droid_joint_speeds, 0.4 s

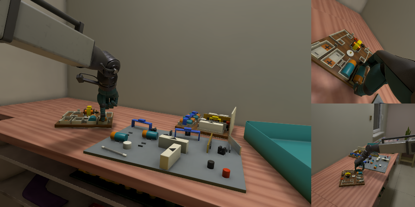R joints 24 76 178 29 -50 -52, 736 -213 43, -1 0 -100, 97 26 -1, 32, tips 15 10 122, 15 80 123, 7 33 70, -8 29 65, -18 31 57. Torso joints 703. Base. Camera -6 -466 244, 98 7 -18, 8 -99 6

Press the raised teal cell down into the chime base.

[0.00, 0.04, -0.008, -0.02, -0.03, 0.02, 0.63, 0.000, 0.012, 0.002, -0.002, -0.004, 0.001, 0.000, 0.010, 0.027, -0.003, 0.007, 0.025, 0.000, 0.004, 0.024, 0.000, 0.000, 0.000, 0.000]
